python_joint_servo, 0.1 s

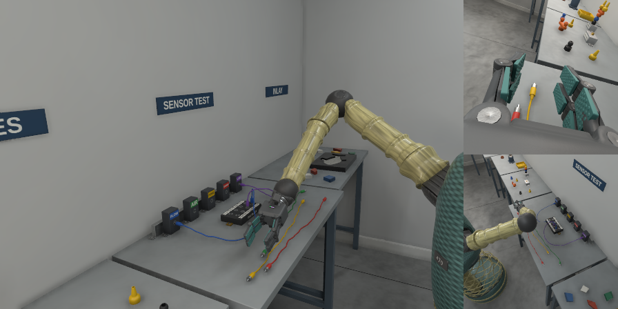R joints 139 47 26 126 81 -15 20, 681 -92 108, 42 82 -38, 89 -45 0, 56. Torso joints 531. Base. Camera 666 799 590, 9 -97 -23, -100 -9 -4
arm.servo_j([2.418, 0.820, 0.456, 2.205, 1.412, -0.258, 0.354])
arm.gripper.move(0.056)
torso.move(0.531)
base.move(0.000, 0.000, 0.000)

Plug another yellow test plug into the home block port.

arm.servo_j([2.337, 0.815, 0.505, 2.198, 1.587, -0.277, 0.151])
